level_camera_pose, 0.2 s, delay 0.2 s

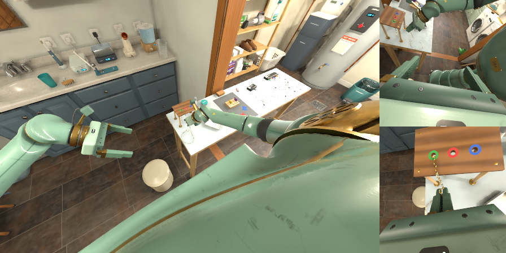R -11 649 493, -40 82 41, 76 5 64, 4. L -223 409 215, 80 58 15, 34 -24 -91, 110. Camera 739, 0 82 57, 100 0 0
R497662373460582541576505564004 L444602304580558515534476409110

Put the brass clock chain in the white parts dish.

R498637373458581542574504567000
